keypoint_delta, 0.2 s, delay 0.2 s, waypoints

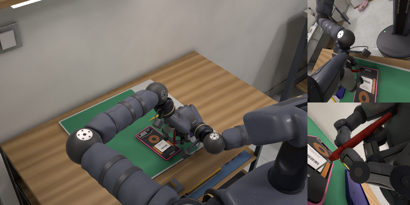R 108 961 1012, -26 64 73, -52 -72 45, 0, tips 35 65 102, 21 42 64, 5 40 64, -10 38 59, -22 38 55. L 92 948 868, -18 98 5, -98 -18 7, 0, tips 18 -36 106, 18 -57 108, 6 -45 63, -10 -43 56, -22 -42 51. Base. Camera 1796, 2 66 75, 100 -2 0

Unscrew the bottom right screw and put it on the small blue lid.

R501500501498500499498500499t500500500i500500501m500500500r500500500l500500500 L500500500500500499500500500t500492495i501506496m500500500r500500499l500500500 B500500499
